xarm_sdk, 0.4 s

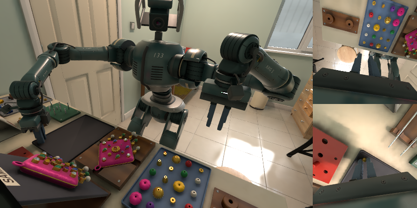R 557 -194 19, 0 -1 -100, -67 -74 0, 12. L 333 385 210, -1 -1 -100, 7 -100 1, 20. Base. Camera 740 411 451, -78 -43 -46, -51 86 7
right.set_servo_cartesian([557.3, -194.3, 18.9, 179.8, -0.5, -42.2])
right.set_gripper_position(90)
left.set_servo_cartesian([333.2, 384.6, 210.3, 179.4, 0.4, 3.8])
left.set_gripper_position(155)
base.move(0.0, 0.0, 0.0)

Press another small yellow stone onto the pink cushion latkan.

right.set_servo_cartesian([556.7, -193.4, 28.4, 179.8, -0.4, -42.2])
right.set_gripper_position(0)
base.move(0.1, 0.1, 0.0)
